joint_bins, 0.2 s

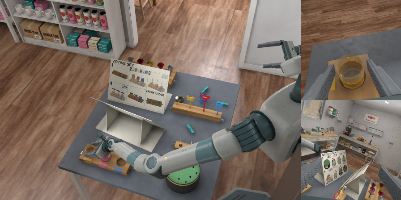R joints 2 36 32 142 -77 69 -31, 441 -244 513, 53 84 -8, 84 -51 18, 128. L joints 36 47 -42 47 19 -28 -125, 743 731 64, 64 44 -63, 56 -83 0, 72. Torso joints 920. Base. Camera -363 887 1634, 59 -31 -75, -53 -84 -6

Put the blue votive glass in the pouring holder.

128 128 128 128 128 128 128 255 112 144 136 171 125 105 140 143 128 128 128 128
